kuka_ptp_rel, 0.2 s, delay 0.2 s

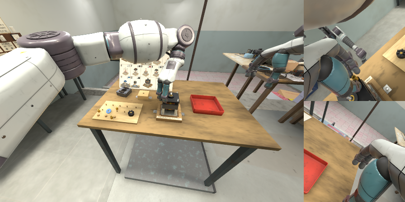R joints -12 105 63 108 83 -70 37, 726 -449 220, -1 0 -100, 100 -5 -1, 90, tips 22 3 153, 34 113 155, 9 113 154. L joints 136 16 -92 82 129 -115 -124, 667 -24 141, 0 0 -100, 95 -30 0, 17, tips 21 -39 153, 34 -77 155, 9 -77 155. Torso joints 278. Base. Head 4 38. Camera 264 6 420, 79 6 -61, 7 -100 0

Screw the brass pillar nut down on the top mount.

R: PTP_REL {A1 0.19, A2 0.07, A3 0.11, A4 0.05, A5 0.06, A6 -0.22, A7 0.07}
R: GRIP(90.2)
L: PTP_REL {A1 2.27, A2 1.86, A3 -3.20, A4 0.14, A5 4.93, A6 6.52, A7 7.41}
L: GRIP(15.9)
SET_torso({t1 -1.5})
